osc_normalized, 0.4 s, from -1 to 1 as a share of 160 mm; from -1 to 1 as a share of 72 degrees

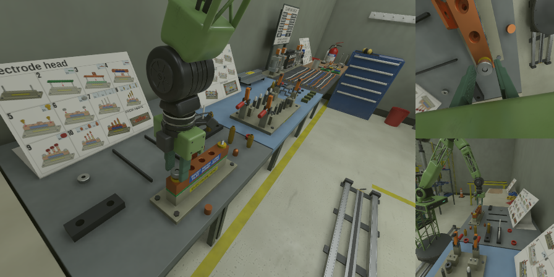R 716 79 105, 0 0 -100, -100 -4 0, 38. Base. Camera 444 304 446, 54 -64 -55, -71 -70 12

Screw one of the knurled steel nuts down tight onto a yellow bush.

[-0.002, 0.002, -0.001, 0.001, 0.001, 0.477, 0.27, 0.000, 0.000, 0.000]
